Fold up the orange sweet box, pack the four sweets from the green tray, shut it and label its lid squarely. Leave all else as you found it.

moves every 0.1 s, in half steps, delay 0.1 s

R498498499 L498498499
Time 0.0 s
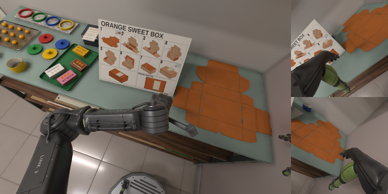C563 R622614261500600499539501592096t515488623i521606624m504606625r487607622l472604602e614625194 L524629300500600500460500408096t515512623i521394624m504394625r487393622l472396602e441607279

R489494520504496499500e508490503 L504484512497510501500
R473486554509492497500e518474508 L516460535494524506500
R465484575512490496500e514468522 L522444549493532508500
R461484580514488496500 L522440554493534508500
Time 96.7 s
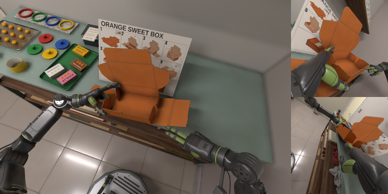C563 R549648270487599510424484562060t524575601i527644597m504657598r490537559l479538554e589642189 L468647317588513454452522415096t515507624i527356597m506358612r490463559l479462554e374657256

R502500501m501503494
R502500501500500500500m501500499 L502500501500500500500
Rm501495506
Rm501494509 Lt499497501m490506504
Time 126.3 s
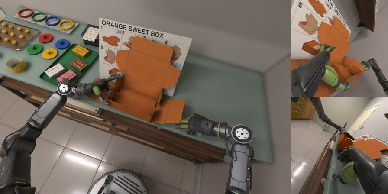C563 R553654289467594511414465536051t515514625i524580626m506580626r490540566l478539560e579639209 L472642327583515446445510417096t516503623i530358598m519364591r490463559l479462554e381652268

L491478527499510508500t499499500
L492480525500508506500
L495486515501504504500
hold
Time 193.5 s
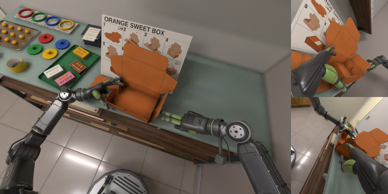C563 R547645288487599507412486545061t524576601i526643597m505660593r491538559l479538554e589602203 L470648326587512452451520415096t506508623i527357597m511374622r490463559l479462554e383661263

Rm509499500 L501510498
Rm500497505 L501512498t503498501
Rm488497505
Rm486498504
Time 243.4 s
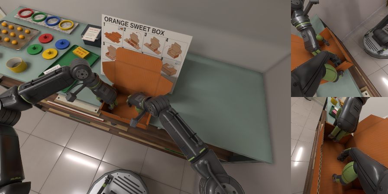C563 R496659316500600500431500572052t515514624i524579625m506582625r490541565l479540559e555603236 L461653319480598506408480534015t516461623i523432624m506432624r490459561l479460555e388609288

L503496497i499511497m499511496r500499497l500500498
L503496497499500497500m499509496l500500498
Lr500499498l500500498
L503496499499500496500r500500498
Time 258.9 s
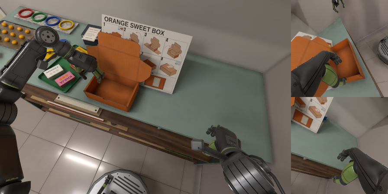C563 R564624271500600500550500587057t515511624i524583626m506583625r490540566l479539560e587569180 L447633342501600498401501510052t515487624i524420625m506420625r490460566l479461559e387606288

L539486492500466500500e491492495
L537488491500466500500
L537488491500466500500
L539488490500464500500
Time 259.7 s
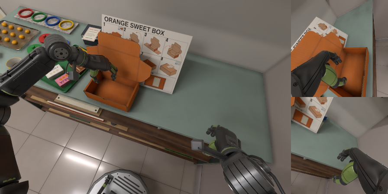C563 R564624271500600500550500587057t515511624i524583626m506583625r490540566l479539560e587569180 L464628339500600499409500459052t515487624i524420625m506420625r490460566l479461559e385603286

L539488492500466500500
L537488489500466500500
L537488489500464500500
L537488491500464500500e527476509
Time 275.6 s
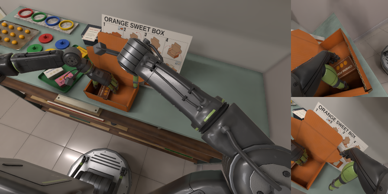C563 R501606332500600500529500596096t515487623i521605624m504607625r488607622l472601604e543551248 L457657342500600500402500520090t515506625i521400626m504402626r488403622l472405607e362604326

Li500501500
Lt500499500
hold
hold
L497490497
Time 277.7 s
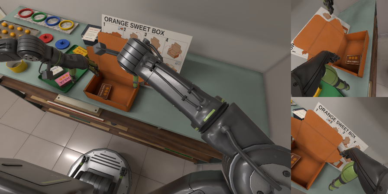C563 R501606332500600500529500596096t515487623i521605624m504607625r488607622l472601604e543551248 L437633343500600500411500454090t515506625i521401626m504401626r488401622l472400605e340587319

L466496508500466500500
L466498508500464500500
L461498508500464500500
L456500511500466500500
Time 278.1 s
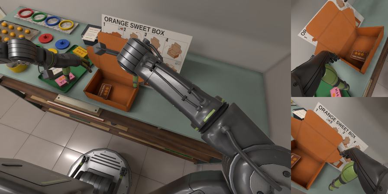C563 R501606332500600500529500596096t515487623i521605624m504607625r488607622l472601604e543551248 L430633345500600500427500432090t515506625i521401626m504401626r488401622l472400605e336586317

L441506518500470500500e465502478
L430514525499478502500e457506471
L429524531500500500500e455512464
L434530533500522500500e454518461
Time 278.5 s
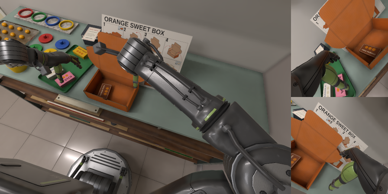C563 R501606332500600500529500596096t515487623i521605624m504607625r488607622l472601604e543551248 L418634350500600500444500417090t515506625i521401626m504401626r488401622l472400605e328587312

L441528531502532501500e461514464
L451526526502532501500
L472516516500520500500
L492502504500508500500
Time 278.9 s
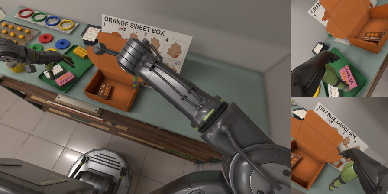C563 R501606332500600500529500596096t515487623i521605624m504607625r488607622l472601604e543551248 L405641356500600500429500430090t515506625i521401626m504401626r488401622l472400605e320590304

hold
hold
hold
L501498498
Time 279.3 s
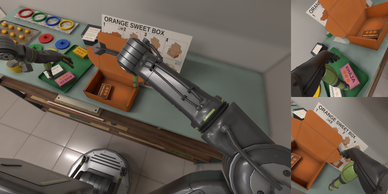C563 R501606332500600500529500596096t515487623i521605624m504607625r488607622l472601604e543551248 L404642357500600500426500432090t515506625i521401626m504401626r488401622l472400605e319590303

hold
L501500496
hold
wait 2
L499530491500490500500t500505499i500496499m500495500r499495500l500497499
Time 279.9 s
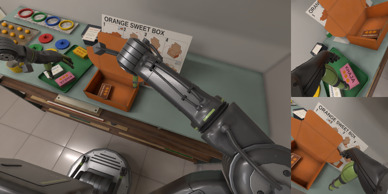C563 R501606332500600500529500596096t515487623i521605624m504607625r488607622l472601604e543551248 L404642357500600500426500432090t515506625i521401626m504401626r488401622l472400605e319590303

L497558484500480500500
L496554486500484500500l500498499
L498536493
L501530498i500499500
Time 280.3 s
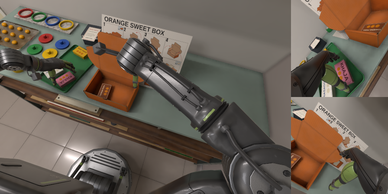C563 R501606332500600500529500596096t515487623i521605624m504607625r488607622l472601604e543551248 L403652355500600500434500425096t515510624i521397625m504396626r487396622l472398604e319593303

L501526498
L501514498
L499508497
Lt501497501
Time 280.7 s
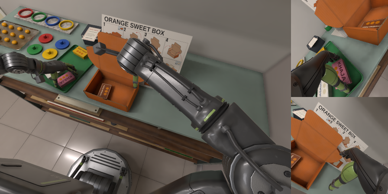C563 R501606332500600500529500596096t515487623i521605624m504607625r488607622l472601604e543551248 L403656355500600500433500425096t514512623i521396625m504396626r487396622l472397603e319595303

hold
Lt501494502i500505501m500505500r500505500l500504502
Lt501488502i500512501m500511500r500511500l500509504
Li500512500m500511499r500511500l500508504
Lt501489501i500509499m500511499r500511500l500506503
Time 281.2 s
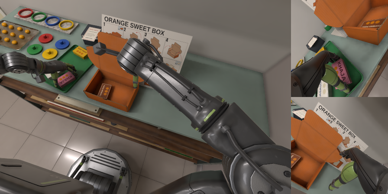C563 R501606332500600500529500596096t515487623i521605624m504607625r488607622l472601604e543551248 L403656355499600499433499425095t514512623i521402626m504401626r487401622l472402605e320595304

Lt501483502i500502500m500505500r500504500l500506502
Lt501491502m500505500r501500500l500504501
Li500503500m500501500l500505501
Lt500487503i500506500m500503500r500501500
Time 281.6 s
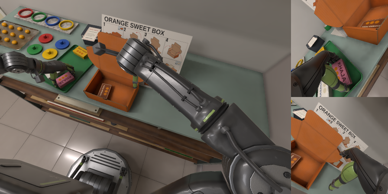C563 R501606331500600500529500596096t515487623i521605624m504607625r488607622l472601604e543551248 L403656355499600499433498425085t515509623i521409626m504409625r487408622l472410609e320595304

Lt500480503i500507500m500503500
hold
Lr500501500
Lt501480503m500503500
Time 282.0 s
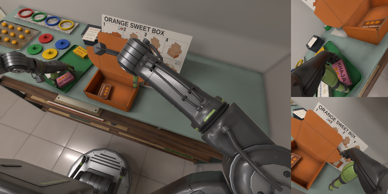C563 R501606331500600500529500596096t515487623i521605624m504607625r488607622l472601604e543551248 L403656355499600499433498425084t514510623i521412626m504410625r487409622l472413609e320595304

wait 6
L498506499
hold
hold
L498466499
L501424498
Re500500500 L506402494503496497500t500483502i500508500m500505499r500502500e497466497
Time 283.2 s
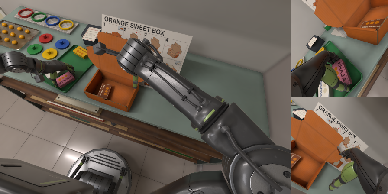C563 R501606332500600500529500596096t515487623i521605624m504607625r488607622l472601604e543551248 L403653355499600499433498425083t515508624i521410625m504409625r487408622l472413609e319594304

L515406488503490499500
L534432482502478501500
L550460477500468500500
L563478475500464500500
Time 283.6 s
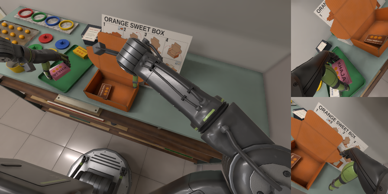C563 R501606331500600500529500596096t515487623i521605624m504607625r488607622l472601604e543551248 L407635353500600500440500420083t515507624i521410625m504409625r487408622l472413609e321588305

L571488471500466500500
L580492468500474500500e583482555
L589496468500480500500e592480554
L592498470e598486547
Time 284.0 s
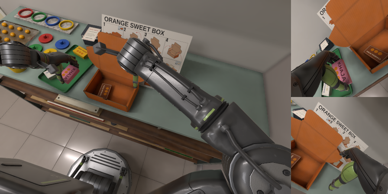C563 R501606332500600500529500596096t515487623i521605624m504607625r488607622l472601604e543551248 L422632347500600500461500408083t515507624i521410625m504409625r487408622l472413609e335585316

L594500470500496500500e599492539
L592502472t499485502i500509500m500506500e593496531
L589504473e596496523
L582518477501500498500
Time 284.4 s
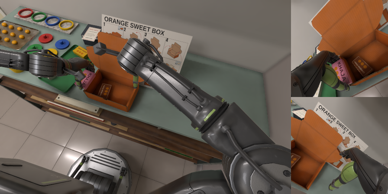C563 R501606332500600500529500596096t515487623i521605624m504607625r488607622l472601604e543551248 L443633341499600500466500406083t515507624i521410625m504409625r487408622l472413609e357582325

L568536485
L539562498
L515580507
L499568508
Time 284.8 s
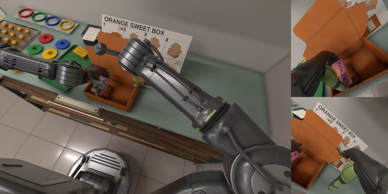C563 R501606331500600500529500596096t515487623i521605624m504607625r488607622l472601604e543551248 L457641338500600500466500406083t515507624i521410625m504409625r487408622l472413609e373587328

L491572501t503479503i500505500m500502500e502532501
L489570501t504476504i500505500m500503500r500501500l500502500
Lr500501500l500498500
hold
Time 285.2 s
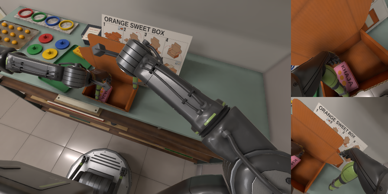C563 R501606330500600500529499596096t515487623i521605624m504607625r488607622l472601604e543551248 L458646337499600494466494406091t510522619i521418625m504414625r487410622l472414609e374589328

Lr500501500
Lr500501500
L490534511
L490522511r500501500
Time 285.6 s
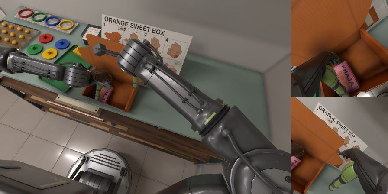C563 R501606331500600500529500596096t515487623i521605624m504607625r488607622l472601604e543551248 L458647338498600493466493406091t510523618i521419625m504416625r487411622l472411609e374589328

L492512512r500501500
L492504512r500502500
L493500508
L494502506t503472504i500501500m500501500
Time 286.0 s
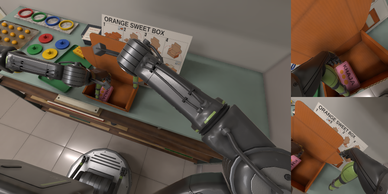C563 R501606331500600500529500596096t515487623i521605624m504607625r488607622l472601604e543551248 L458644338499600495467494406084t512516621i521419625m504415625r487412622l472411609e374588328

L494504504t503476503i500502500r500502500
Lt503479502m500502500
Lt502480501
L498498499500500500500
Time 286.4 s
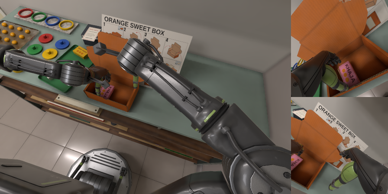C563 R501606331500600500529500596096t515487623i521605624m504607625r488607622l472601604e543551248 L458642339499600497466497406072t513506624i521420625m504416625r487414622l472411609e373588328

Lt502480501
Lt502486500
Lt501490499
hold
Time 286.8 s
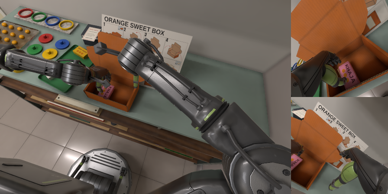C563 R501606332500600500529500596096t515487623i521605624m504607625r488607622l472601604e543551248 L458643339499600496466496406052t515485625i521421625m504417625r487415622l472411609e374588328

L497496497t499506500i500497500m500501500r500503500l501502500
Lt499513500i500493500m500496500r500498500l501500500
R496498499 L497502503504500499500
R492498497 L494504504507500498500t500507500l500499500
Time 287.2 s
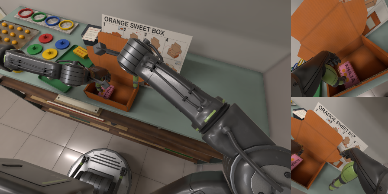C563 R501606331500600500529500596096t515487623i521605624m504607625r488607622l472601604e543551248 L458642339499600497466497406054t515486624i521418625m504417625r488416622l473412609e373588328

L494500504505500497500
L498492506
L501488504
L501488503
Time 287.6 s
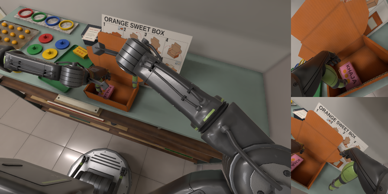C563 R500606331500600500529500596096t515487623i521605624m504607625r488607622l472601604e543551248 L458643341500600500466500406064t515493624i521414625m504413625r487413622l473411609e373588328

L501488504
L500486506
L500484506
L501486504
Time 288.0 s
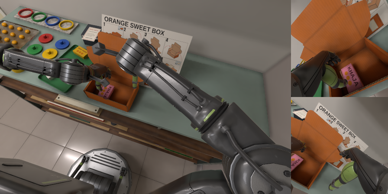C563 R500606331500600500529500596096t515487623i521605624m504607625r488607622l472601604e543551248 L458640342500600500466500406065t515493624i521414625m504413625r487413622l473411609e373587328

L499490502
hold
hold
hold
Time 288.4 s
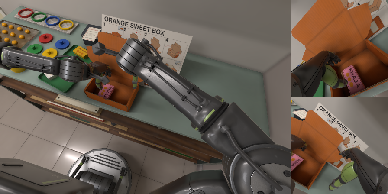C563 R500606331500600500529500596096t515487623i521605624m504607625r488607622l472601604e543551248 L459638343500600500466500406065t515493624i521414625m504413625r487413622l473411609e373586328

hold
hold
R496496499 L496498499
hold
R496498499 L496498499
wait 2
R498498499 L497496489502514501500t500504500i500496500m500496500r500496500l500497499
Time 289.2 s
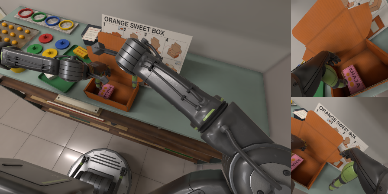C563 R500606331500600500529500596096t515487623i521605624m504607625r488607622l472601604e543551248 L458638343500600500466500406065t515493624i521414625m504413625r487413622l473411609e373586328

L499494478502530501500
L498492474500536500500t500503500l500497499
L497492476500536500500e472494497
L497496482500536500500
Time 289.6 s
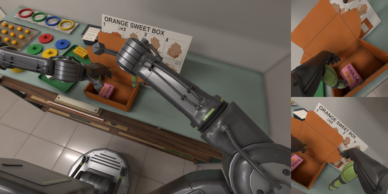C563 R500606332500600500529500596096t515487623i521605624m504607625r488607622l472601604e543551248 L458638339500600501450501413071t515496624i521410625m504410625r487409622l473408608e369586328

L497498491500534500500
L497500495500536500500
L499500496500536500500
L499500496500534500500
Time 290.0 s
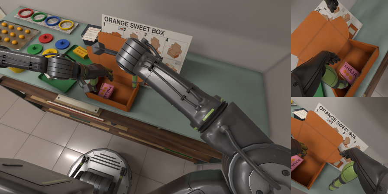C563 R500606332500600500529500596096t515487623i521605624m504607625r488607622l472601604e543551248 L458637337500600501428501430072t515497624i521410625m504409625r487409622l473408608e363586327

L497500495500534500500
L497500495500536500500
L497500495500536500500
L498500493500534500500e494498498
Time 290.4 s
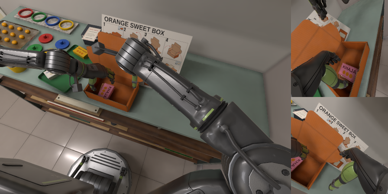C563 R500606332500600500529500596096t515487623i521605624m504607625r488607622l472601604e543551248 L458638336500600501412501452072t515497624i521410625m504409625r487409622l473408608e360588326

L500500494500534500500
L499500496500536500500
L497500495500536500500
L497502495500536500500
